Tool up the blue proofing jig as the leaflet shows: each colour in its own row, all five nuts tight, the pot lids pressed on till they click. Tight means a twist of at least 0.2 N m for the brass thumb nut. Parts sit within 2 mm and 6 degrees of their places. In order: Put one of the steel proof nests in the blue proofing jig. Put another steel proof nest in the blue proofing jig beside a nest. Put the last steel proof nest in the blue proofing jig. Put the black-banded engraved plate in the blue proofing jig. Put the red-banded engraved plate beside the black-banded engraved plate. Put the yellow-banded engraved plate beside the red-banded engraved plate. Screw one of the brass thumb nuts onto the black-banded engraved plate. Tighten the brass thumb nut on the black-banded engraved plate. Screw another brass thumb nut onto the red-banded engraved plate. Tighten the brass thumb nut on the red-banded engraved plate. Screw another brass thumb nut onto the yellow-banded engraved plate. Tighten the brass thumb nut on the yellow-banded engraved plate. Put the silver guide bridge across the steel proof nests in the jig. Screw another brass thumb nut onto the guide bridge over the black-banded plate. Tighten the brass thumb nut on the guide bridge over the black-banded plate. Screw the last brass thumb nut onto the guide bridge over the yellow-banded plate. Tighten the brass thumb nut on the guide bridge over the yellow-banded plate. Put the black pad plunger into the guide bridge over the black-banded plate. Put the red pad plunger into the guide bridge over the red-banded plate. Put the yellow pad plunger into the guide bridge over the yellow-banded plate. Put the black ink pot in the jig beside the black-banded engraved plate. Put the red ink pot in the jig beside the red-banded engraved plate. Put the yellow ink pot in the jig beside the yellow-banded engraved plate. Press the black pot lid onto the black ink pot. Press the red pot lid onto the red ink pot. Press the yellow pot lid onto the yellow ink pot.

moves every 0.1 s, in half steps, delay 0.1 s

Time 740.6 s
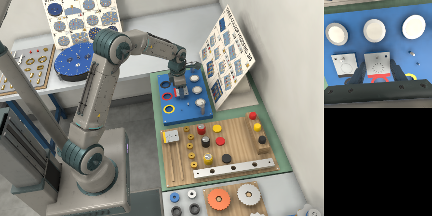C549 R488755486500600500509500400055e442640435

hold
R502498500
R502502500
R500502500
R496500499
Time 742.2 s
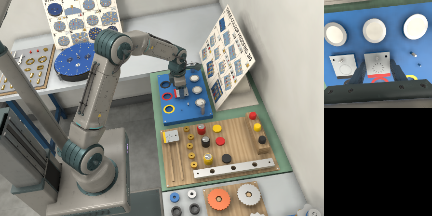C549 R488757486500600500509500400055e442641436

hold
R500502498500500500510
R500500498500500500507
hold
R500500500
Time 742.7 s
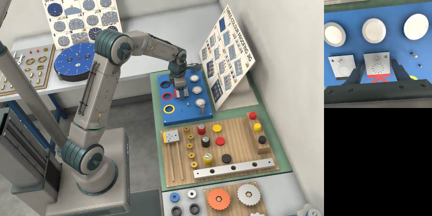C549 R488757486500600499509499400064e442641436

hold
hold
hold
R499468496
R496442485
R489448450
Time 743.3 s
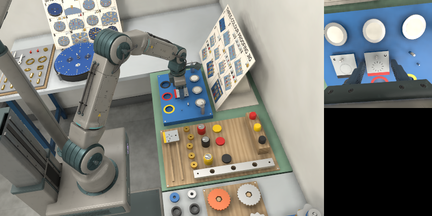C549 R488754485500600500509500400062e442640435

R481476415
R476492394500498500500
R474494392
R474496392
R474498392498498502504
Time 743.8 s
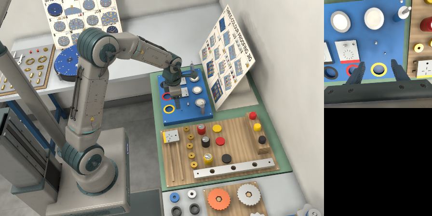C549 R482748462500600500509500400062e436629421

R475500390
R474504392500498500500
R477508398
R478510410
R485512431
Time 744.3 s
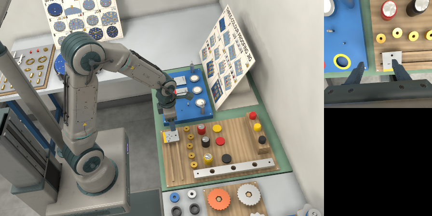C549 R476749435500600500511500401066e430621406

R490510454
R495504477
R497500492
R500500498
hold
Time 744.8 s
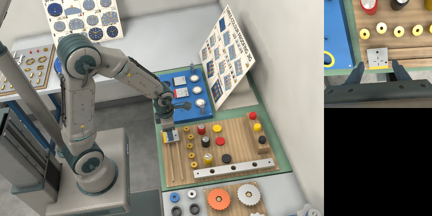C549 R474750427500600500511500401066e428620402

hold
hold
R500522500
R500542500
R500546500
R500534500500498500500
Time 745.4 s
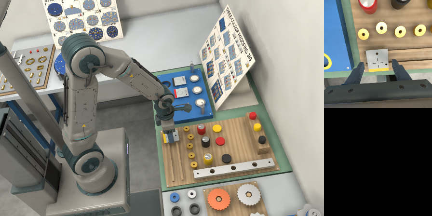C549 R474755427500600500511500401066e432622404

R498520500
hold
R500500500
R500498500500500500460
R500498500500500500460
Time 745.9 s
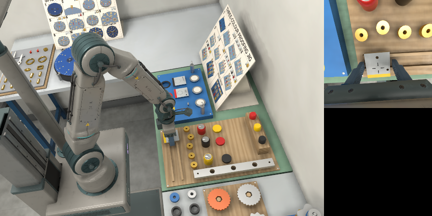C549 R474760427500600500512500401066e435624407

R500500500500500500460
R500500500500500500490
R500500500500500500490
R500500500500500500490
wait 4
R503476508
R509454521
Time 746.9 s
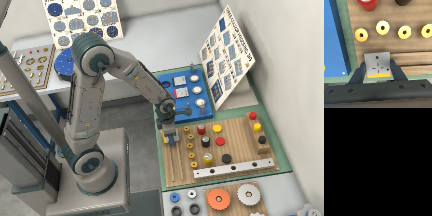C549 R474759427500600500512500401055e435624407

R520448547500502500500
R529458571
R535468585500502500500
R534472589500502500500
R534476589
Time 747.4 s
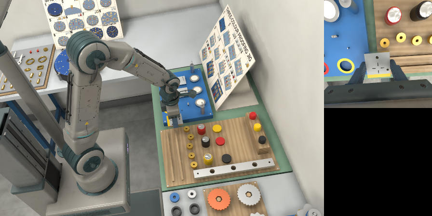C549 R480749442500600499510499401055e432623409

R537484588500502500500
R533498581e520528549
R527510568e520530547
R519516551502500498500e517524537
R514514532
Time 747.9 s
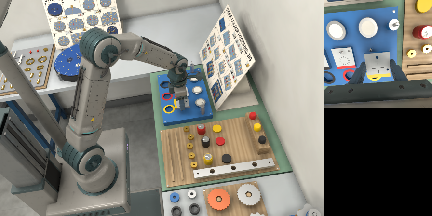C549 R488748463499600499509499400055e437629420

R506506515
R501500506
R500498500
hold
hold
hold
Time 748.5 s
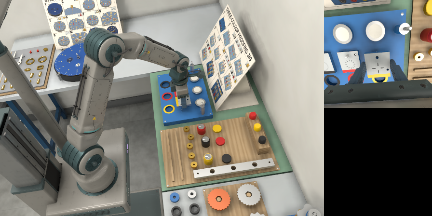C549 R490750466500600500509500400055e439632424

R500504498
R500512498
R500514500
R498514500
R498514500
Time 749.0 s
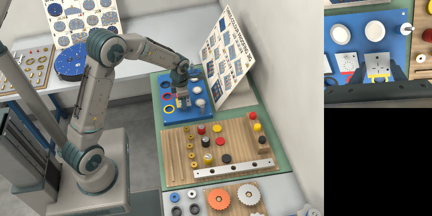C549 R490752466500600500509500400055e440633424

R500514500
R502510500
R500506498
R500502498
R500500500
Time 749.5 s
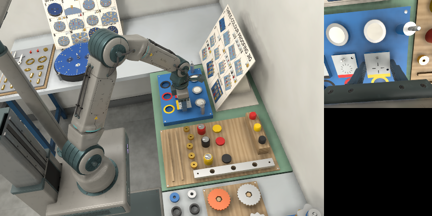C549 R490755466500600500509500400055e441634426

R500500500
R498500500
hold
R500500500
hold
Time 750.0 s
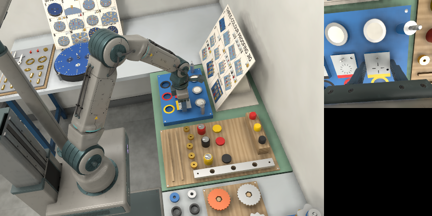C549 R490756466500600500509500400055e441634426

hold
hold
R500504500
R500510500
hold
hold
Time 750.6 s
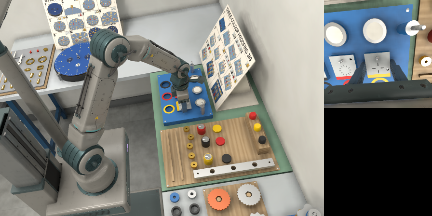C549 R490757466500600500509500400055e442635427

hold
R500502498500500500510
R500500498500500500507
hold
R500500500
hold
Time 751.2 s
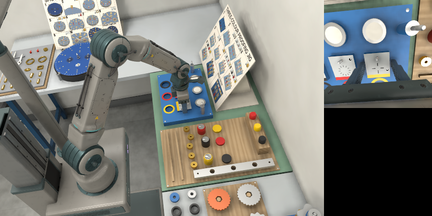C549 R490757466500600500509500400062e442635427

hold
hold
R500472498500498500500
R501448494500490500500
R501450478500462500500
R501474462500434500500
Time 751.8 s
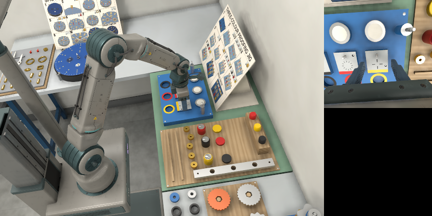C549 R490751465500600500515500401062e440633424

R502492454500420500500
R501498452500416500500
R502500452498416500500
R502502452498416500473
R502502452500416500500
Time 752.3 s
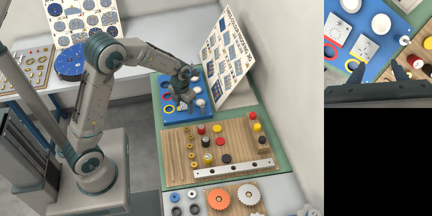C549 R490749453500600500576500436062e442628413

R503502450500418500500
R504506444500426500500
R502514440498438500500
R501514450498460500500
R501512464500480500500
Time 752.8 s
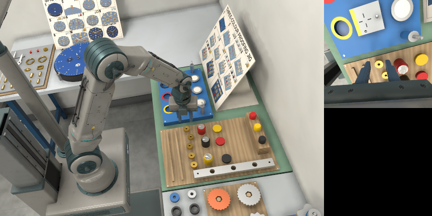C549 R491751439500600500600500495035e444627403

R500508482
R501504492
hold
hold
R500520500
R500542500
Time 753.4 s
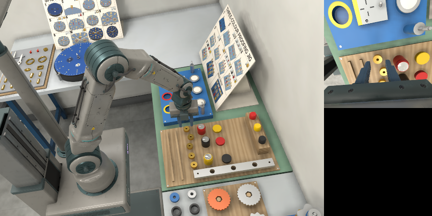C549 R491752435500600500600500500035e445627401

R498548500
R498536502
R500518502
hold
hold
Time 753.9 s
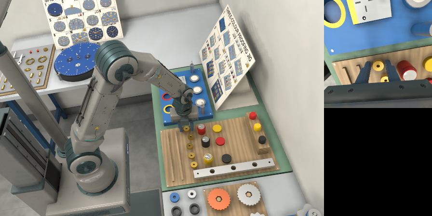C549 R490761436500600500600500500035e451630404

R500500498500498500465
hold
hold
hold
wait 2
R499470510500492500500
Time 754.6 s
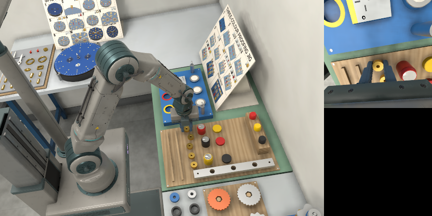C549 R491761436500600500600500500024e451631404

R498444526500480500500
R498438556500452500500
R501454583500426500500
R502468601500412500500
R500474605500410500500
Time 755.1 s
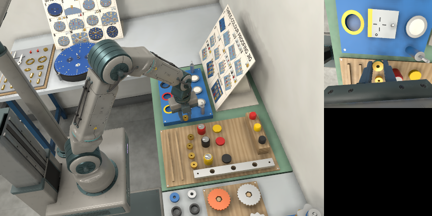C549 R491751446500600500595500532024e447628403

R500478605502408500500
R500478605502408500500
R500480605502410500500
R500482607500412498500
R499492609500420498500
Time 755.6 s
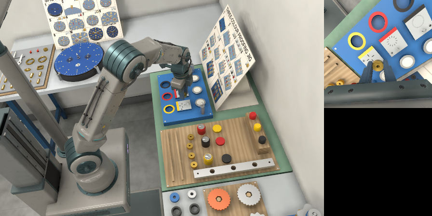C549 R491745473499600500541500591024e456636410

R499502609500432498500
R500516603502452500500
R500526591502468500500
R501528567502484500500
R500522544
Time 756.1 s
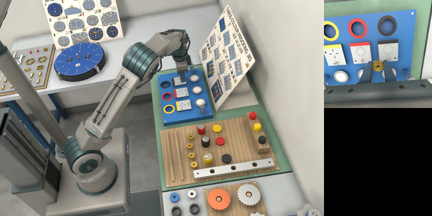C549 R491746500499600500488500599024e464650425

R499510520
R499502506500500498500
R500498500
hold
R500500498
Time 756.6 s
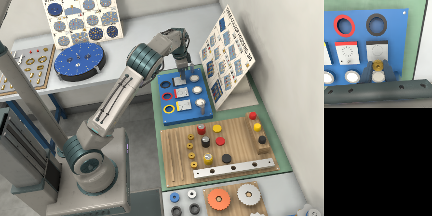C549 R491749506500600500486500599024e464655430

R500506498
R500510500
R500512500
R500512500
R500514500
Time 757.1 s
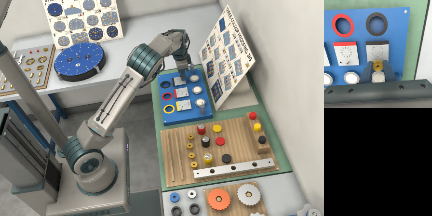C549 R492751506500600500486500599024e465655430

R500518500
hold
hold
hold
R500502500500538500500
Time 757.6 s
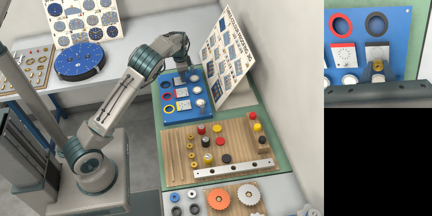C549 R491754506500600500486500599024e465657431

R500502500500578500500
R500502500500606500500
R500502500500618502500
R500502500502624502500
R500502500500624500500
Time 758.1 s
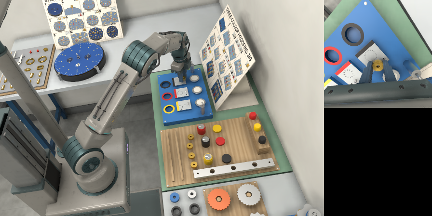C549 R491754506500600500561500580024e461654434

R500502498500624502500
R500502498500624502500e464492525
R500502498500624502500
R500502498498624502500
R500502498498624502500
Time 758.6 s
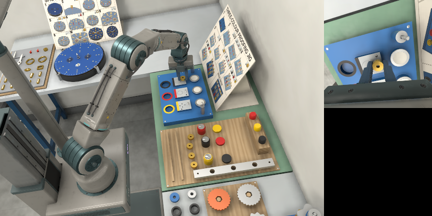C549 R491754506500600501598500481024e452652440

R500502498500624502500
R500502498500626502500
R500502498500626502500
R500502498500624500500
R500502498500624500500
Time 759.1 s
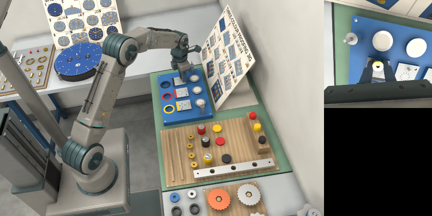C549 R492754506500600500525500403024e444651446

R500502498500624500500
R498502498500624500500
R498502498500624502500
R498502498500622502500
R498502498500614500500
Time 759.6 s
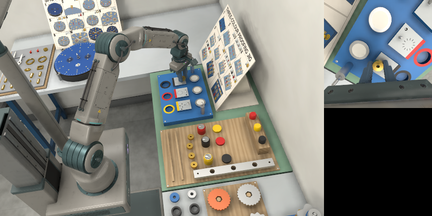C549 R492754506500600500424500435024e437653451

R498502498500596500500
R498502498500558502500
R498502498500516502510
R500502498500466500509
R500500500500424500500
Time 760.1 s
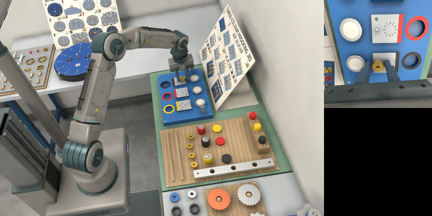C549 R491754506500600500402500482034e432654455

R500498500500396500500
R500498500500382500500
R500500500500376500500
R500500500500376500500
R502498500500376500500
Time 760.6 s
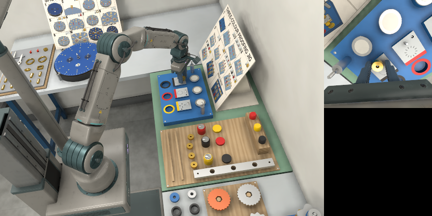C549 R491754506500600499460499408033e439652450

R502498500500376500500
R500498500500376500500
R500500500500376500500e524498483
R500500500500376500500
R500500500500376500500
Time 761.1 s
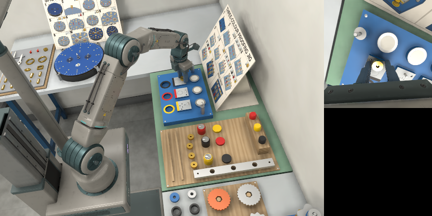C549 R492754506500600499565500424033e446651444

R500500500500376500500
R500498500500376500500
R500500500500376500500
R500500498500376500500
R500500498500376500500
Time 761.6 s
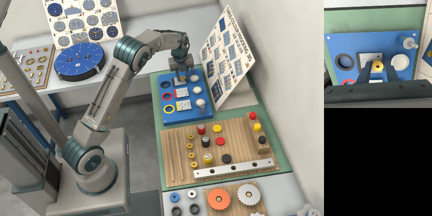C549 R492754506500600500597500525033e454652439

R500500500500376500500
R500500500500376500500
R500498500500378500500
R500498500500386500500
R500500500502404500500
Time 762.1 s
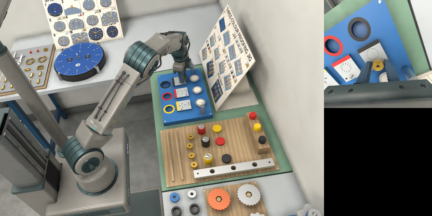C549 R491754506500600499521501598033e462655434

R500500500502442500500
R500500498500478500500
hold
hold
R500500500500538500467
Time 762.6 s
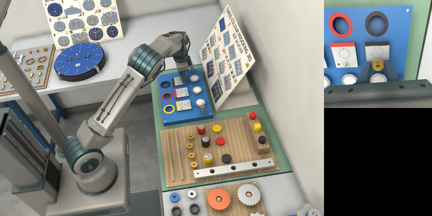C549 R492754506500600500486500599033e465657431

R500500500500578500500
R498500500500606500500
R498500500500618500500
R498500500500624500500
R500500500500624502500
